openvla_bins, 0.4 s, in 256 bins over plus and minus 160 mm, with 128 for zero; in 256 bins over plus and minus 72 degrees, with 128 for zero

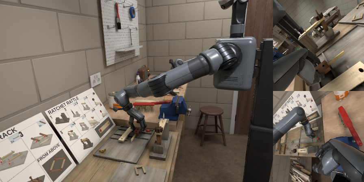R 239 -11 1167, 13 54 -83, -63 69 35, 23, tips 17 27 123, 25 67 125, 6 67 124, -14 67 121. L 6 235 1120, 5 96 27, -93 -5 36, 26, tips 17 -26 123, 25 -68 124, 6 -68 124, -13 -40 59. Base. Camera 538, -5 -96 -28

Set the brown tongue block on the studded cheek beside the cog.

128 128 128 128 128 128 63 128 128 128 128 128 128 128 128 128 128 128 128 139 82 108 128 127 128 29 128 128 128 128 128 128 128 128 128 128 127 126 128 128 128
